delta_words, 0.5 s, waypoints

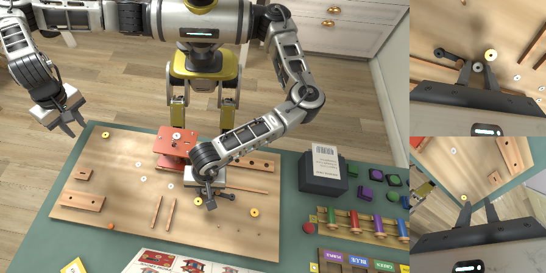R -358 557 381, 0 100 0, -56 0 -83, 29. L 0 708 257, 0 100 0, -100 0 6, 29. Base. Camera 742, 0 84 54, 100 0 0

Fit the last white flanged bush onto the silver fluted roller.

R right 0 L down 1 tipaway 0 close 22 B500500500
